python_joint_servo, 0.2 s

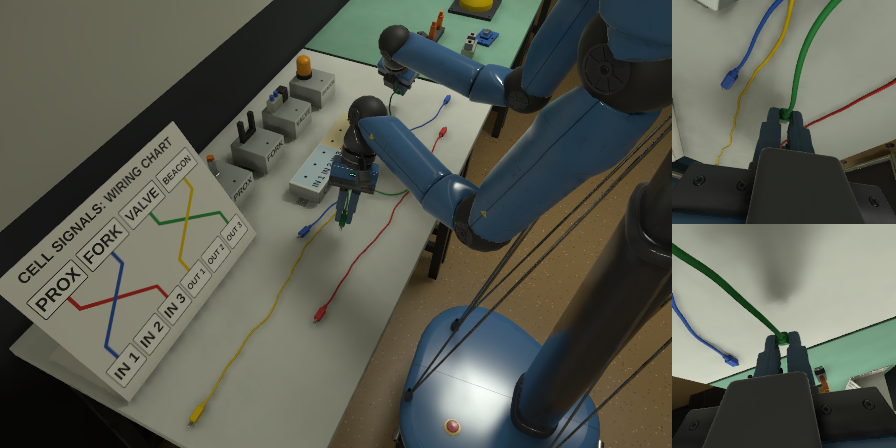R joints 15 7 88 -29 -87 -91, 472 -431 64, 2 -50 -87, 97 -21 14, 12. L joints -35 11 85 -21 -105 -44, 446 53 63, 7 37 -93, -96 -22 -16, 12. Torso joints 804. Base. Camera 182 736 886, 25 -60 -76, -93 -37 -1
right.servo_j([0.263, 0.126, 1.543, -0.498, -1.511, -1.592])
right.gripper.move(0.012)
left.servo_j([-0.610, 0.198, 1.489, -0.360, -1.833, -0.776])
left.gripper.move(0.012)
torso.move(0.804)
base.move(0.000, 0.000, 0.000)

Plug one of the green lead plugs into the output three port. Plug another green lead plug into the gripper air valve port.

right.servo_j([0.262, 0.176, 1.518, -0.389, -1.550, -1.547])
right.gripper.move(0.000)
left.servo_j([-0.600, 0.186, 1.535, -0.271, -1.775, -0.690])
left.gripper.move(0.000)
